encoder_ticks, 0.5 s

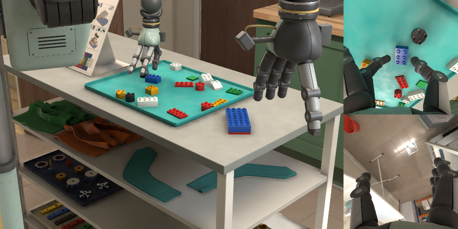R joints 3 129 -11 106 -70 36 17, 383 -549 346, 0 0 -100, 0 100 0, 126, tips 0 -75 145, 23 74 147, 0 74 147, -23 74 147. L joints 91 76 -113 90 -69 3 -29, 430 526 55, -5 -4 -100, 69 73 -6, 42, tips 0 31 145, 23 -101 130, 0 -29 147, -23 -102 129. Torso joints 820. Base. Camera -42 -1297 702, 26 88 -40, 96 -29 -1
2077,3521,1920,3253,1250,2453,2246,126,0,-75,145,23,74,147,0,74,147,-23,74,147,3083,2914,758,3074,1258,2081,1714,42,0,31,145,23,-101,130,0,-29,147,-23,-102,129,820,0,0,2048

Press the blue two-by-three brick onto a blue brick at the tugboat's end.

2078,3521,1919,3253,1250,2453,2246,126,0,-75,145,23,74,147,0,74,147,-23,74,147,3074,2910,756,3069,1268,2079,1713,42,0,31,145,23,-104,128,0,-29,147,-23,-103,129,820,0,0,2048
